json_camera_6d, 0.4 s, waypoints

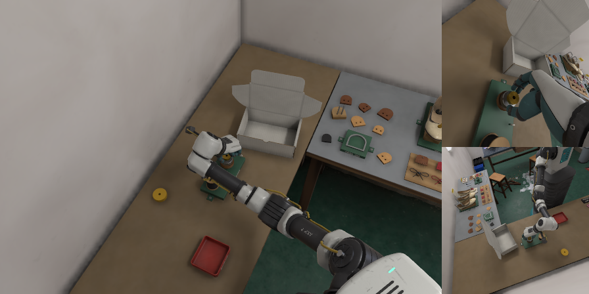R 22 33 1398, 4 58 81, 67 -62 41, 36, tips 15 21 124, 24 73 125, 6 72 125, -10 40 66, -22 39 60. Base. Camera 2051, -4 -58 -82
{"arm": {"position": [0.022, 0.033, 1.398], "rotation": [-0.740, -0.530, 0.414, 0.672, -0.615, 0.412], "gripper": 0.036, "thumb": [0.015, 0.021, 0.124], "index": [0.024, 0.073, 0.125], "middle": [0.006, 0.072, 0.125], "ring": [-0.010, 0.040, 0.066], "little": [-0.022, 0.039, 0.060]}, "base": [0.000, 0.000, 0.000]}

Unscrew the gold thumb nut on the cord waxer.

{"arm": {"position": [0.022, 0.033, 1.397], "rotation": [-0.662, -0.591, 0.460, 0.748, -0.557, 0.361], "gripper": 0.036, "thumb": [0.014, 0.022, 0.124], "index": [0.024, 0.073, 0.125], "middle": [0.006, 0.073, 0.126], "ring": [-0.010, 0.040, 0.066], "little": [-0.021, 0.039, 0.060]}, "base": [0.000, 0.000, 0.000]}
